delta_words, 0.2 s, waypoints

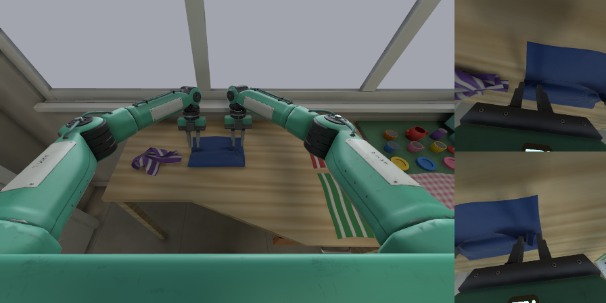R 47 612 521, 2 90 -43, 100 -2 1, 26. L -147 617 517, 0 90 -44, 100 0 0, 26. Base. Head 0 52. Camera 1396, 0 79 61, 100 0 0

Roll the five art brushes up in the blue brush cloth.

R right 2 up 10 away 3 tipaway 3 L left 1 up 10 away 3 tipaway 3 tipright 1 B500500500
